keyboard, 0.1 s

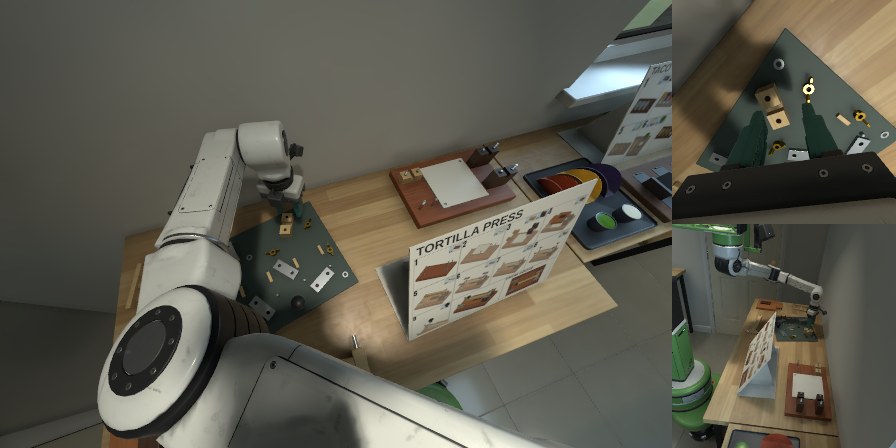R -124 518 310, 0 100 0, 98 0 -21, 42. Base. Head -17 63. Camera 619, 0 89 45, 100 0 0

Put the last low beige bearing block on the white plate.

> a5 f7 s3 q3
